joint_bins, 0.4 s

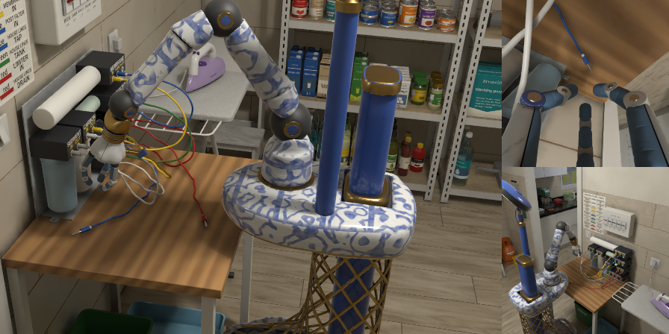R joints -14 28 11 109 150 -28 140, 548 164 176, 34 -1 -94, 4 100 0, 25, tips 0 -20 147, 18 10 147, -18 10 147. Torso joints 582. Base. Camera -91 1597 1075, 14 -87 -48, -98 -18 4

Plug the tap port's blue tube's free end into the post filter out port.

170 181 171 92 113 97 126 44 128 128 128 128 128 128 128 128 128 128 128 128 128
